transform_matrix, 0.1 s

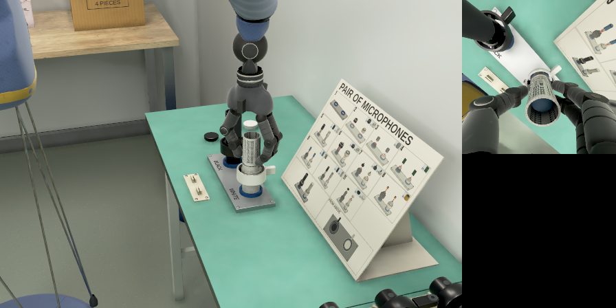R 621 -320 923, 0 -2 -100, 63 -78 2, 44, tips 0 -33 177, 15 34 179, -15 33 178. Base. Camera 138 -1417 1576, 32 82 -48, 93 -37 0
matrix: 0.777 0.629 0.000 0.621 0.629 -0.777 -0.022 -0.320 -0.014 0.017 -1.000 0.923; gripper: 0.044; thumb: 0.000 -0.033 0.177; index: 0.015 0.034 0.179; middle: -0.015 0.033 0.178
base: 0.000 0.000 0.000

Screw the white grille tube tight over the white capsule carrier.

matrix: 0.788 0.615 0.000 0.622 0.615 -0.788 -0.012 -0.320 -0.007 0.010 -1.000 0.921; index: 0.015 0.032 0.178; middle: -0.015 0.032 0.178
